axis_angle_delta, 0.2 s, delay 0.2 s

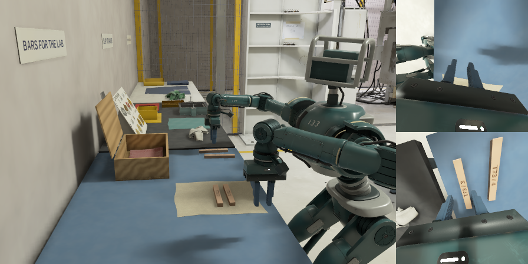R 408 -437 66, 1 0 -100, -2 100 0, 42. L 370 312 112, 1 0 -100, 100 0 1, 26. Base. Camera 633 1145 563, -9 -96 -28, -100 9 0

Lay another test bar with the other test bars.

right position: -0.1 0.6 -3.7; rotation: -0.04 0.02 1.00 0.8
left position: 0.0 0.0 0.0
